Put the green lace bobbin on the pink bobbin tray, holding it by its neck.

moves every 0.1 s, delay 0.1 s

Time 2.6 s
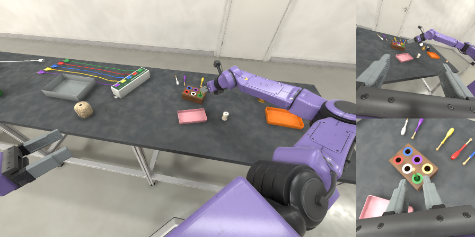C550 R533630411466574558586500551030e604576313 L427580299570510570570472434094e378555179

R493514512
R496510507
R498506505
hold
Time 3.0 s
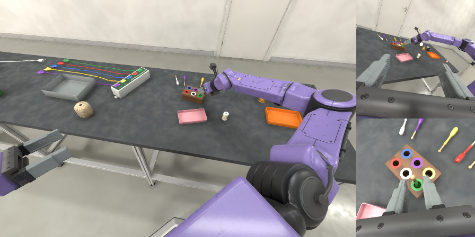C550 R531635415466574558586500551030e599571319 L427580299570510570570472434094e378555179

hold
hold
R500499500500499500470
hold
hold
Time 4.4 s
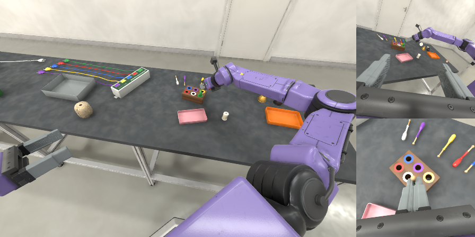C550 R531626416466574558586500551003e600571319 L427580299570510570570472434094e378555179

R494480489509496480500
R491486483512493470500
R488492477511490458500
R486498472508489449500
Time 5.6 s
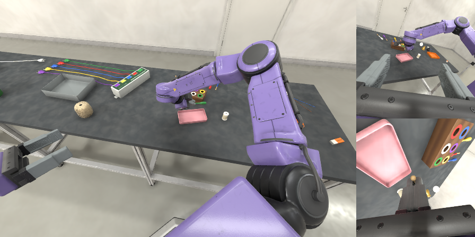C550 R516636389560569540486460591003e551550338 L427580299570510570570472434094e378555179

R489527482469495486500
R493519488479496492500
R496510494489498497500
hold
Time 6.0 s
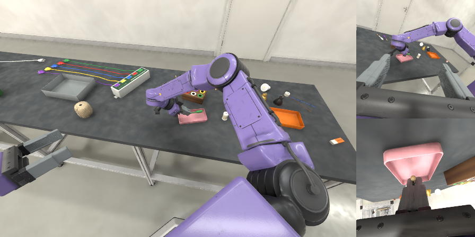C550 R512646382571568519476498597003e532558339 L427580299570510570570472434094e378555179

hold
hold
R501505501500498500500
R501511502500497500500
R501514502501496500500
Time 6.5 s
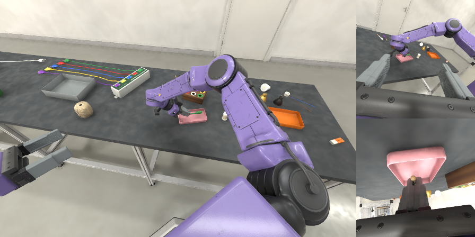C550 R512647382571568518476500597003e531559339 L427580299570510570570472434094e378555179

R500512502501497500500
R500509501
R500506501
R500503500
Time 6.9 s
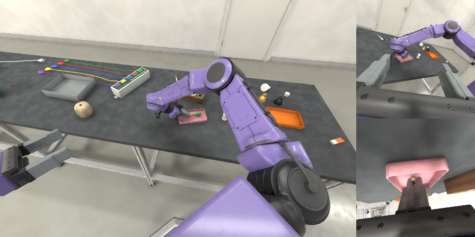C550 R512651383571568521472500596003e531562339 L427580299570510570570472434094e378555179

hold
hold
R500500500
hold
R500500500500500500518
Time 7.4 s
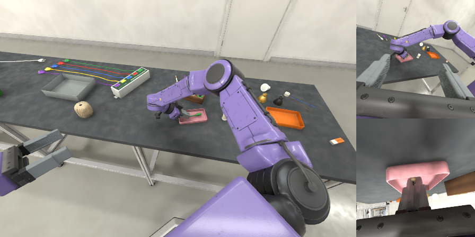C550 R512652383570568521472500596003e531563339 L427580299570510570570472434094e378555179

hold
hold
hold
R500499500
R500492500
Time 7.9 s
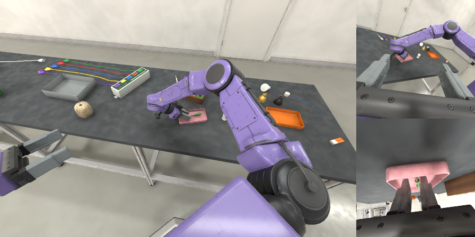C550 R512652383570568521472500596021e531563339 L427580299570510570570472434094e378555179

R498483500
R493469498500499501500
R486458496500499503540
R478450494500498505540
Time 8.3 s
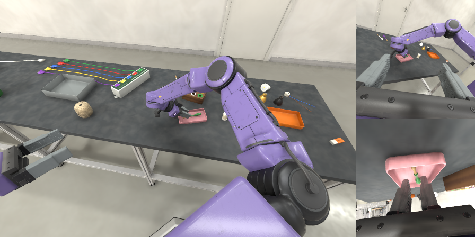C551 R512648383570568521472500596021e532559339 L427580299570510570570472434094e378555179

R473450493500498506540
R474459493500498505536e501479493
R479471495500499504500
R488485497
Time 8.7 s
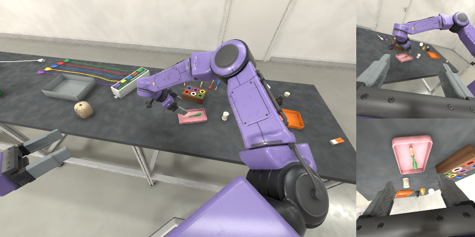C550 R503629380565573523469497595093e533548336 L427580299570510570570472434094e378555179

hold
R499499499500500500500
hold
R500500500
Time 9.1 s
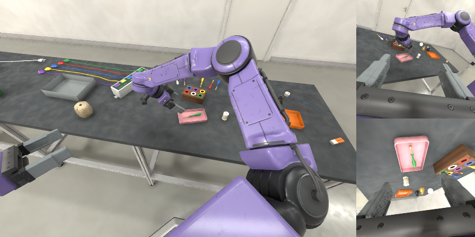C550 R499625379563574524469497595093e533546335 L427580299570510570570472434094e378555179

hold
hold
hold
hold
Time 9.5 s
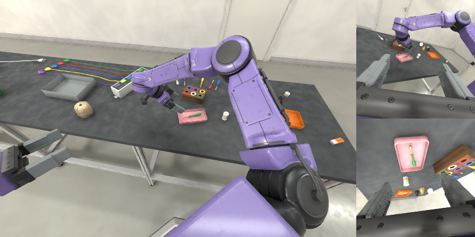C550 R499625380563574524468497595093e533546335 L427580299570510570570472434094e378555179

hold
hold
hold
hold
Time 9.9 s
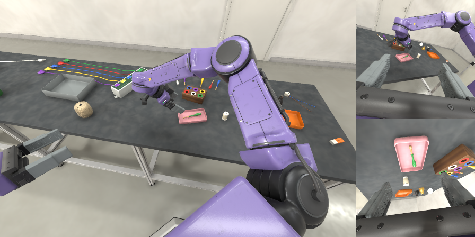C550 R499625380563574524468497595093e533546335 L427580299570510570570472434094e378555179

done
